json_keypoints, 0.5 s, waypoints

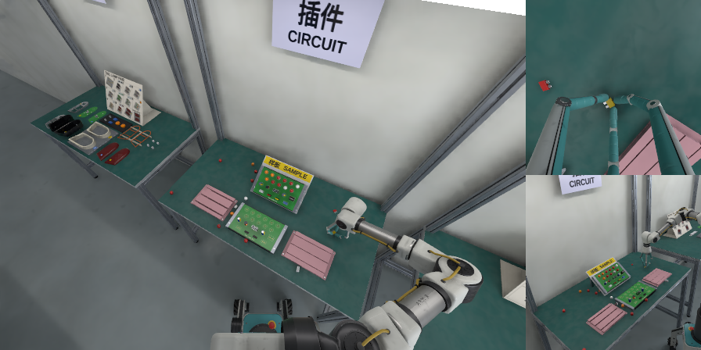R 491 -389 772, 1 0 -100, -89 46 0, 15, tips 0 -17 200, 6 4 199, -15 9 199. Base. Camera 74 -10 1882, 58 1 -81, 0 -100 -1
{"arm": {"points": [490.1, -389.2, 891.7, 506.5, -396.8, 771.8, 475.5, -380.8, 771.6], "thumb": [0.0, -17.4, 199.6], "index": [6.1, 3.9, 199.3], "middle": [-14.6, 8.7, 199.5]}, "base": [0.0, 0.0, 0.000]}

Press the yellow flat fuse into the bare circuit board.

{"arm": {"points": [490.2, -389.4, 894.8, 499.9, -393.7, 774.8, 482.1, -384.5, 774.8], "thumb": [0.0, -9.4, 197.6], "index": [-3.2, -2.4, 195.9], "middle": [-5.6, 2.7, 196.5]}, "base": [0.1, 0.1, 0.000]}
